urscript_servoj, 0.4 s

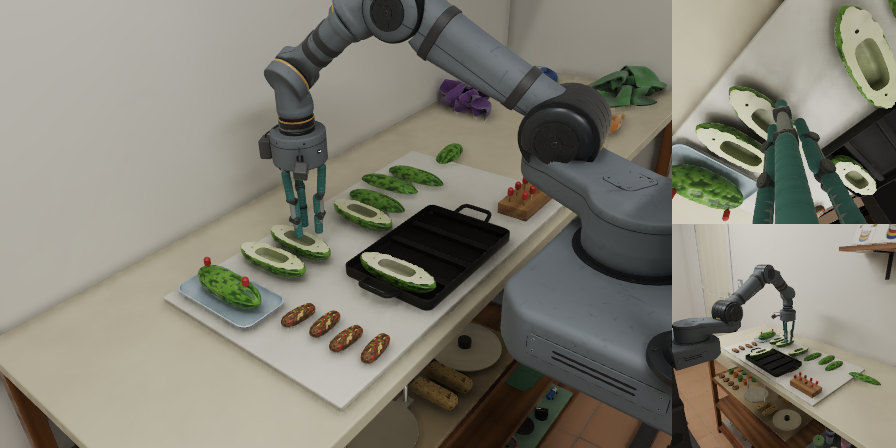R joints 26 -38 51 78 -16 59 -3, 639 25 59, 0 -1 -100, 0 -100 1, 30. Torso joints 807. Base. Camera -132 727 671, 61 -61 -51, -73 -68 -6
servoj([0.4548, -0.6710, 0.8986, 1.3641, -0.2863, 1.0282, -0.0485])
rq_move(196)
set_torso([0.807])
set_base([0.000, 0.000, 0.0000])

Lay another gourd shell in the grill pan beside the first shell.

servoj([0.4578, -0.6738, 0.9259, 1.3675, -0.2745, 0.9914, -0.0371])
set_base([0.000, 0.000, 0.0002])
